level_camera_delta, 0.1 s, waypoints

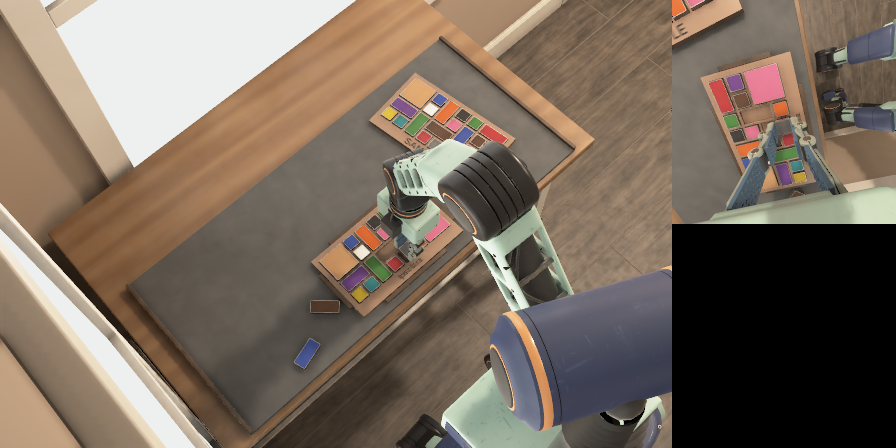R 36 1493 660, 0 100 0, 67 0 -74, 23. Base. Camera 1547, -6 90 43, 100 7 0

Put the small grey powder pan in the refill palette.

R500504497499500500494 B501499500
